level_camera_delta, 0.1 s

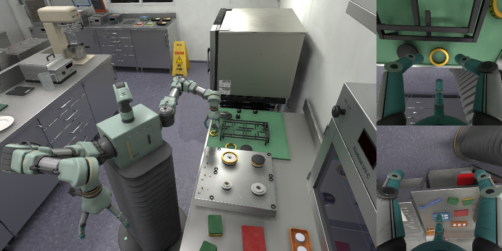R -319 728 460, 0 100 0, 73 0 68, 142, tips 0 -82 147, 71 41 147, -71 41 147. L 131 1007 1318, 0 100 0, 34 0 -94, 71, tips 0 44 146, 38 -22 147, -37 -21 147. Base. Camera 1080, -3 60 80, 100 5 0

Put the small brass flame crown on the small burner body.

R500500500500500500500 L499505500500500500501t500500501i500500500m500500500 B500500500
